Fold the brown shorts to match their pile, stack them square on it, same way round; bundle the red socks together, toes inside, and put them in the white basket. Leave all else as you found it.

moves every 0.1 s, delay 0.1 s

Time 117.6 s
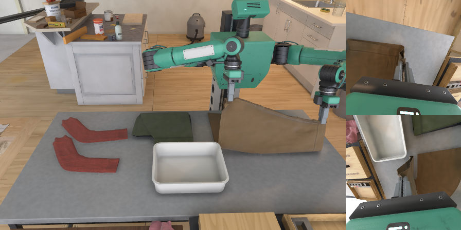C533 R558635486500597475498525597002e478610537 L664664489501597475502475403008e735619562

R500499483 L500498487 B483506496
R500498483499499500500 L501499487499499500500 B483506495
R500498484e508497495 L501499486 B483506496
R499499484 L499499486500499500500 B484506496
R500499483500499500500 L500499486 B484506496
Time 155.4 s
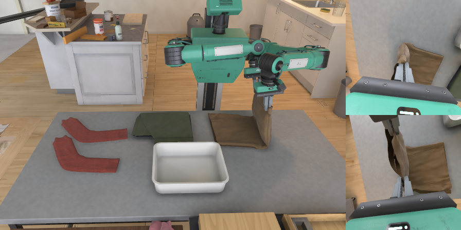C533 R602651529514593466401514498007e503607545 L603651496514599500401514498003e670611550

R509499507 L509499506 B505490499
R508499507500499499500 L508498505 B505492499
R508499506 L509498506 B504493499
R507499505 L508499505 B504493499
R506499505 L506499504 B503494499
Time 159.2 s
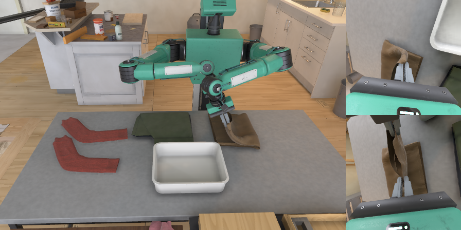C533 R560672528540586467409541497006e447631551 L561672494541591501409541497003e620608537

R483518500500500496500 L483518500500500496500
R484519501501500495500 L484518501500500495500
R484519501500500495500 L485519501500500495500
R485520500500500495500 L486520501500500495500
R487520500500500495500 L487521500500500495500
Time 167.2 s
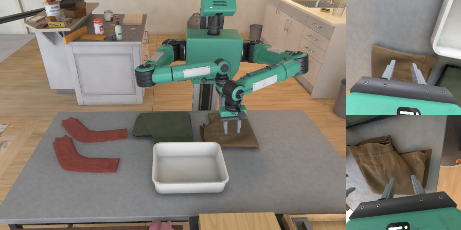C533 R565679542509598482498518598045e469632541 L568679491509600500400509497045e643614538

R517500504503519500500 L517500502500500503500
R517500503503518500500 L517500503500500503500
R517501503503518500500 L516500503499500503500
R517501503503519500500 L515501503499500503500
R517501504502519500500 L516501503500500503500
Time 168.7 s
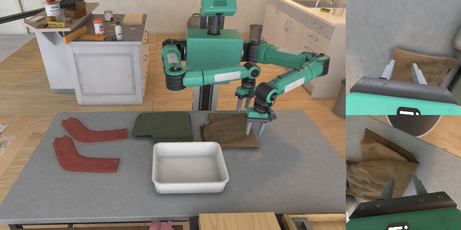C533 R591683545494600493583509555051e505634538 L593683494493600500400493497048e673620549

R509506501500519502500 L509505504500500502500
R507506502500518502500 L507505503500500502500
R506506502500518502500 L505506503
R504506501500517502500 L504506504500500501500
R502505501500515502500e507496500 L502505503500500501500
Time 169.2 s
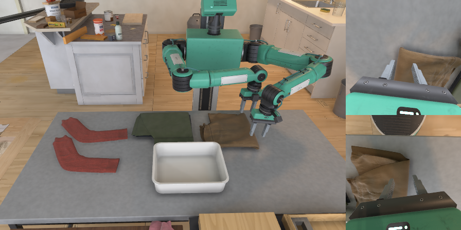C533 R597687546488599497597512521051e512636539 L599687496488599500401488497048e679623553

R501504501499511501500e504491500 L501503502
R500503501499508501500e503490501 L500502502499500501500e499501499
L499501502
hold
hold
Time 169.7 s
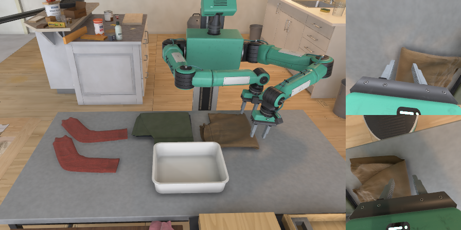C533 R598690546485599499599515503051e515633539 L600690497486599499401486497048e681624554

hold
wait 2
R498499501
L498499501
R498499501
hold
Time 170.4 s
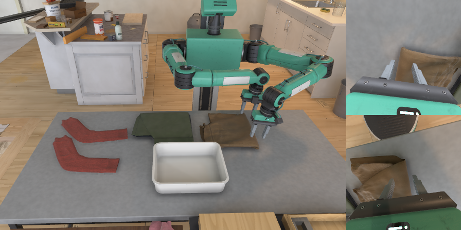C533 R598689546485599499599515503051e514633539 L600689497486599499401486497048e681624554

hold
hold
R499502500 L499501501
R498505500 L498503501500500500503
R498507499 L498506501
R497509499 L498508501
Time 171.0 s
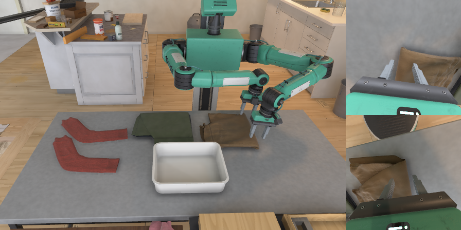C533 R598691545485599499599515503051e514633539 L599690497486599499401486497051e681624553

R497510499500501499500 L497510501
R498510499 L497510501
R498510499 L497509501
R498510499 L498508501
R498508499 L498507501
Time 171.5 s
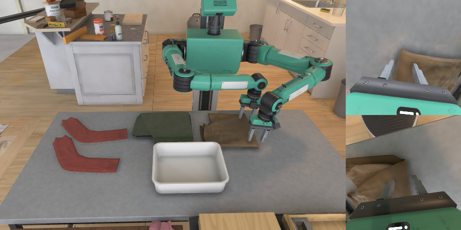C533 R597697544486599500599514502051e513636539 L598696497486599499401486497051e680627553

R498506499 L499506501
L499503501
hold
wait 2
R499500501 L499500501
R499502501 L499502501
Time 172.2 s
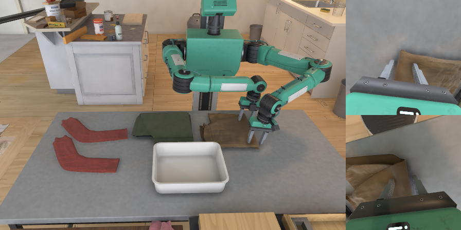C533 R597699544486599500599514502051e512638539 L598698497486599499401486497051e680628552

R499503501 L499502501
R498502501 L499502501
R498502501 L498502501
R499502501 L498503501
R499502501 L499502501
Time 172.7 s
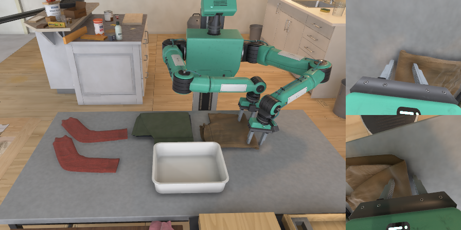C533 R596700544486599500599514502051e512638539 L598700497486599499401486497051e679629552

R499502501
L499502501
L499502501501500499500
hold
hold
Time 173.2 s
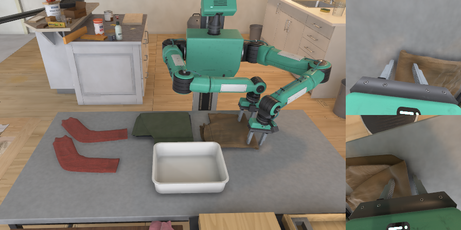C533 R596701544486599499599514502051e512639539 L598700497486599500401486497051e679629552

hold
R498502501500500500496 L499502501500500500496
R497502501 L498502501500500501500
R497502501500500501495 L497502501500500501495
R496501501 L497502501500500501500
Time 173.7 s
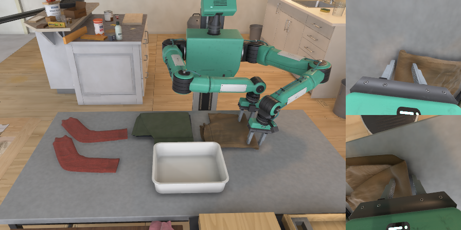C533 R596701544486599499599514502043e512639539 L597700497485599500401485497042e679630552

R497501501500500501496 L497502501500500501494
R496502500500500502500 L497502501500500501500
R497502501500500502493 L497502501500500501496
R496501501500500502500 L497502501500500502500
R496501501500500502497 L496502501500500502495
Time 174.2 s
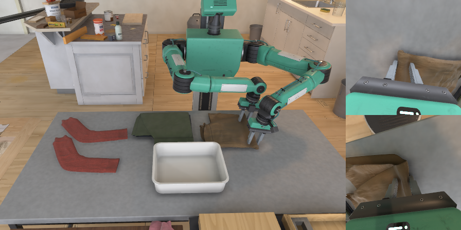C533 R595701544482598499598518502032e513638539 L596700497482598500402482497033e679630552

R496502501500500502500 L496502501500500502500
R497502501500500502495 L497502501500500502495
R496501501500500503500 L497502501500500503500
R496502501500500503494 L497503501500500504494
R496502501500500504500 L496502501500500504500
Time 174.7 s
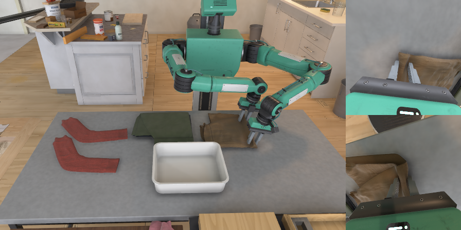C533 R593700544477597499597523502020e514637539 L595700497477597499403477497021e681632553

R496502501500500504495 L496502501500500504494
R496501501500500505500 L497502501500500505500
R495501501500500506494 L497503501500500506493
R496501501500500507500 L497502500500500507500
R496502501500500506494 L497502500500500506492
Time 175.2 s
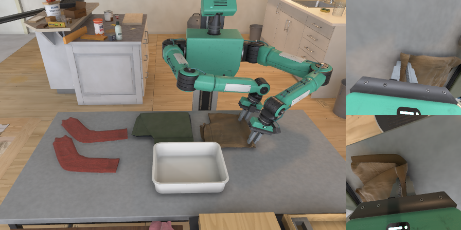C533 R592700544468595499595532502014e518636540 L593699497467594500406467497015e683634555

R497501501500500504500 L498502501499500504492
R497502501500500502500 L498502501
hold
R498502501500500500494 L498502500500500500493
hold
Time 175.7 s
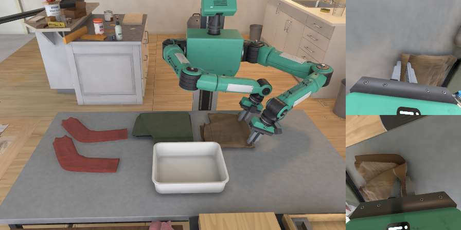C533 R592700544463593499593537502012e521635540 L593699497462593499407462497014e685636556

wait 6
L498503501
hold
L499502501
hold
hold
R496496501 L497497500
R494491501e496487499 L494492500500500499500e498500498
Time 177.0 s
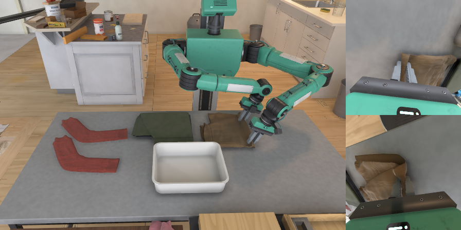C533 R592700544463593499593537502012e521635540 L593699497462592499408462497013e685637556

R493487501500500499500e494479499 L492487500e495494494
R492483501e494477500 L492483501500500499500
R491480501500500499500e492476500 L491480501500500499500
R491478501500500499500e492473501 L491479501500500499500
R490476501500500499500e490475501 L490475500500500498500
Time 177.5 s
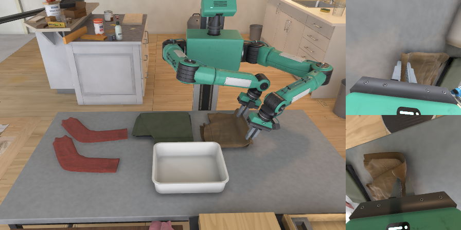C533 R588692544465593499593536502011e517625540 L589692497463593499407463497012e683634555

R490476501 L489475501
R489473501500500499500 L488473500500500499500
R489472500500500499500e486476503 L488472500500500499500
R488471501500500499500e487470505 L488471500
R488470501500500499500e486474505 L488470500500500498500
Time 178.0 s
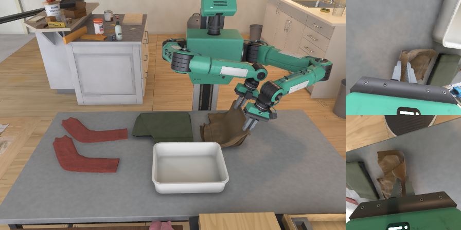C533 R583679543466594499594534502011e511613541 L584678496465594500406465498012e679627552

R487470501501500498500e484483503 L488470501
R487470501e483483504 L486469501500500498500
R487468500500501499500e485472509 L487468500
R487468501500501499500e486471510 L487468500500500499500
R487468501500500499500e484478508 L487468501500500499500
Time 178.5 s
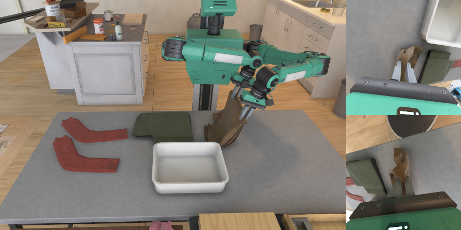C533 R576663543469595499595531502011e503599544 L578663496468595500405468497012e673619549

R487469501500499499500e483485506 L487469500500499498500
R484470500500496499500e481483508 L490470500500496498500
R481470499500493499500e479475513 L493470500499493499500
R480470499500491499500e478477513 L496470501499491499500
R480471498500489499500e477484511 L497471501500489499500
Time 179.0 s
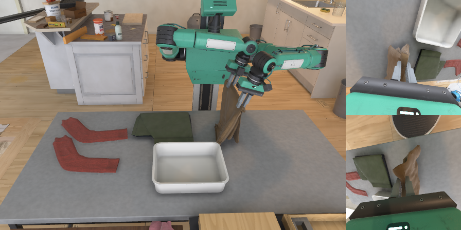C533 R568647543471596497595529509011e494587549 L573647496470595497405470491012e666610548

R479473496500488499500e477481514 L498473499500488498500
R478475494500487499500e477482515 L499475498500487498500
R479475493500487499500e477490510 L501475498500486499500
R480477491500486499500e477497506 L502477499500485499500
R480479488500485500495e479494508 L503479497500484499500
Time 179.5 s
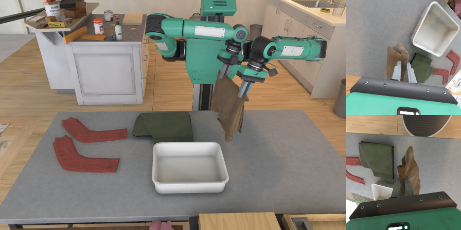C533 R558634540475596492591526531009e481578557 L573633495474596491409472469012e664601549

R481482486500484500495e481491512 L504482497500484499500
R482484485500484500500e482496509 L506484498500484499500
R484486484500484500500e482504503 L507486498500483499500
R486492481500483500500e484509498 L509491497500483500500
R488497479500483500500 L510496497500483500500
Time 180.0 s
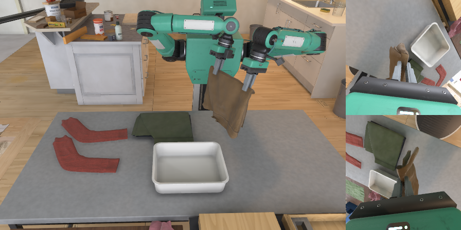C533 R548626531479597485579526556008e471576561 L576625493479597484422474443012e663594552

R489499479500483500500 L511499497500483500500
R491499479500483500500 L510499498500482500500e501493504
R491499478500483500500 L509499500500482500500
R491498478499483500500 L508498501500483500500
R492499478499483500500 L507499501500483500500
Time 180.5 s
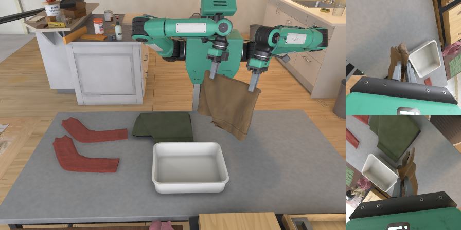C533 R543626519485597480557525578008e465582559 L581625491485597479444474422012e665591555

R493499478500483500500 L507498501499483499500
R495499479500483500500 L506499503499484499500
R495498480499484500500 L505499504500484500500e499493504
R496499481499485500500 L505498505500484500500
R496499482499485500500 L504497506500485500500
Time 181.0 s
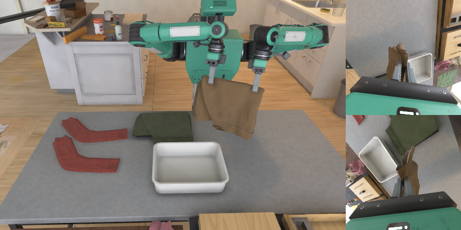C533 R540626507492597476532525591007e462587557 L584625492492596475469474409012e665588557

R497498484499486500500 L502499507500486500500
R498498486500487500500 L502499507500487500500
R499499488500487500500 L501499508500488499500
R499499490500488500500 L501498508500488500500
R499499492499489500500 L500498509500489500500e497494502
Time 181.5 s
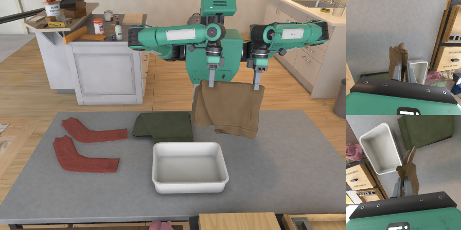C533 R539626499498597475508525596007e461591555 L586625495499597474492474404011e665585559

R499499493499491500500 L500498508500491500500e497494502
L500499506
R500498500500498500500 L500499503500498500500
hold
L500499501
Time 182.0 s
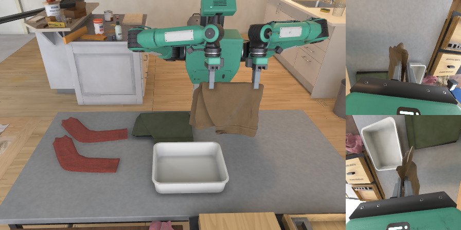C533 R539626496500597475498525597007e460593555 L586625497501596474502474404011e665582560

hold
hold
hold
R500498502
hold
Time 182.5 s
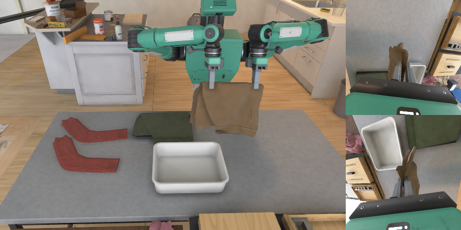C533 R539626496501597475498525597007e460593554 L586625497501597474503474404011e664582560

hold
R500499502
hold
hold
hold
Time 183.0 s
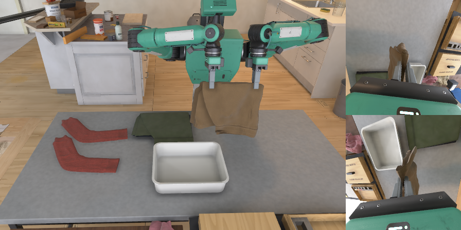C533 R539626497500597475498525597007e460593555 L586625497501597474503474404011e664582560

hold
hold
hold
hold
B499495500
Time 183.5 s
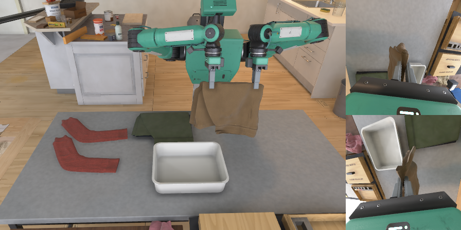C533 R539626497500597475498525597007e460593555 L586625497501597474503474404011e665582560

B496484500
B493471500
B491460500
B489451500
B487444500
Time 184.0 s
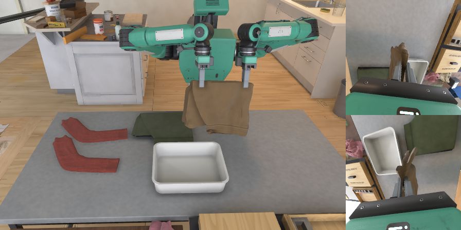C533 R526625500500597475498525597007e449593557 L573625501501596474502474404011e654582563

B486438500
B485436500
B485436499
B486438499
B487442500
